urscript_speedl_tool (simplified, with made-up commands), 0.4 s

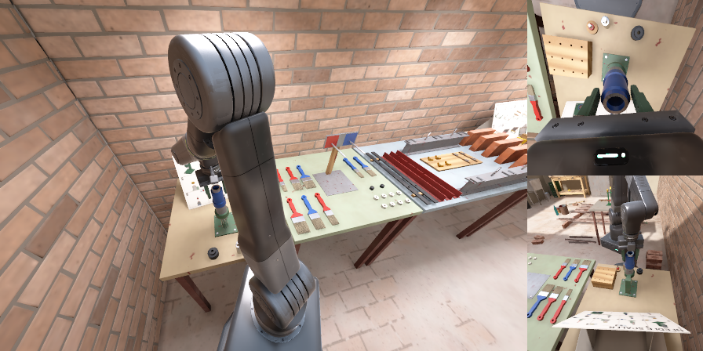R -187 521 490, 0 100 0, -89 0 -45, 56. Base. Camera 768, 0 66 75, 100 0 0

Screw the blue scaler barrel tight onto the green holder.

speedl(in_tool([0.001, 0.001, 0.000, 0.00, 0.01, -0.01]), a=5)
rq_move(135)
set_base([0.000, 0.000, 0.000])
